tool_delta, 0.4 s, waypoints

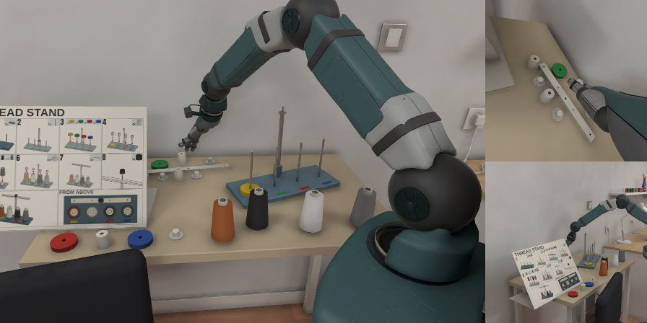R -106 446 920, 11 96 -27, -48 29 83, 30, tips 56 104 74, 27 144 96, 4 153 102. Base. Camera 1309, 1 44 90, 100 -3 0

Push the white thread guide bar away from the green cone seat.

R498486525505510515499t500500500i500500500m500500500 B500500500
